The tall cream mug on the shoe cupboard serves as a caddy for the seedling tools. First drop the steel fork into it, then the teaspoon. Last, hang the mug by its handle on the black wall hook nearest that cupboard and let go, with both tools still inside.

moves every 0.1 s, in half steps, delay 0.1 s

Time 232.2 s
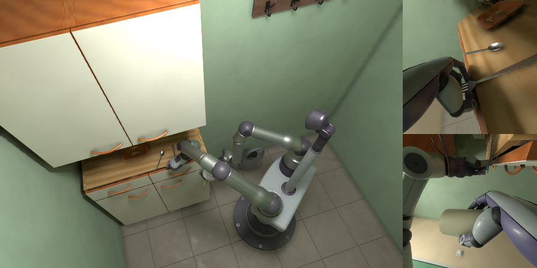C558 R498868404498442418401513493064t517513637i526594638m505593638r485587634 L444884423499600503592500540000t516466612i525433613m506467590r489472580

L500498500i499511493m500501495r500501495
L500490500m500501495r500500495
L500482500m500501495r500500496
L500472500
L500466500m500500496r500500498
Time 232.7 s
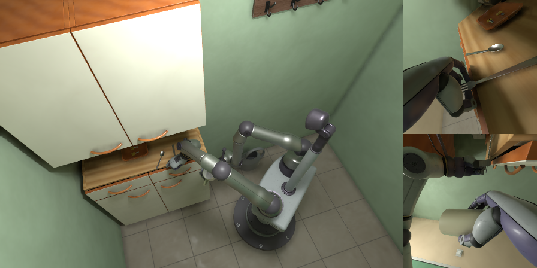C558 R498868404498442418401513493064t517513637i526594638m505593638r485587634 L444882423499600503592500540000t516466612i525432614m505469583r489472572

L500468500
L500478500
L500488500
hold
L500498500
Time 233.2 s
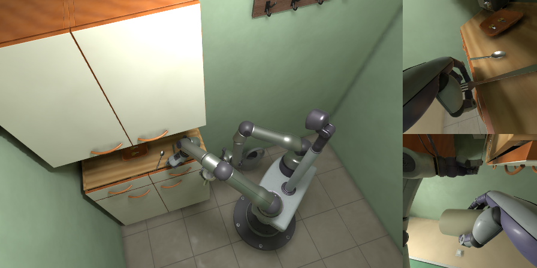C558 R498868404498442418401513493064t517513637i526594638m505593638r485587634 L444875423499600503592500540000t516466612i525432614m505468579r489472570

hold
R500500500 L500498500
R504512501498496496500 L500492500
R510524501494494492500 L501484499
R514538502489492488500t501521497i500487499r499499500 L505476491497502500500
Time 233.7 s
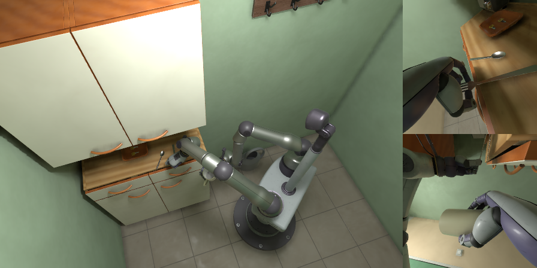C558 R498870404498442419401514492064t517513637i526594638m505593638r485587634 L444874423499600503592500540000t516466612i525432614m505468579r489472570

R517548502489488485500i500487499m500492499r499499500 L510470480496504502500
R517552505488486484500i500487499r499499500 L520464466490508502500
R514550505488488484500i500487499 L529458456486512501500
R512544505491490486500i500487499r499498500 L536454454480516501500t503491497
R509532505492494490500i500487499r499498500 L540452458475516501500
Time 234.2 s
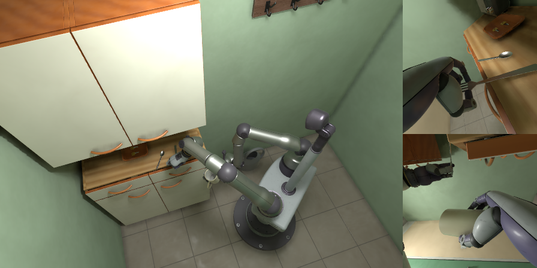C558 R503882405497434425406526480064t517513637i526594638m506593638r485587634 L449865416498600496594503534000t516465612i525432614m506468579r489472570

R504518504497496494500t502521497i500487499r499498500 L542454465472514501500
Ri500487499r499498500 L542458468472514501500
R500498500500500500500i500487499r499498500 L541462472472514501500
Ri500487499r499499500 L540462474470514503500
Ri500487499r499499500 L540462477469512502500
